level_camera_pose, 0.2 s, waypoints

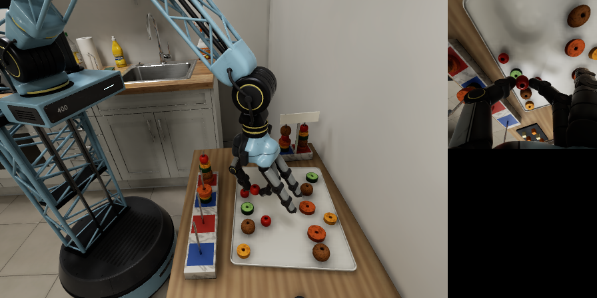R 53 452 473, 0 100 0, 85 0 -52, 24, tips 0 -25 175, 30 109 170, 0 22 178, -30 112 168. Camera 546, -4 56 83, 100 7 0
R513613368500600500585500448024t500500500i500500500m500500500r500500500

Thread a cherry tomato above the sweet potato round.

R504603370500600501592500462009t500507498i500497502m500489497r500494504
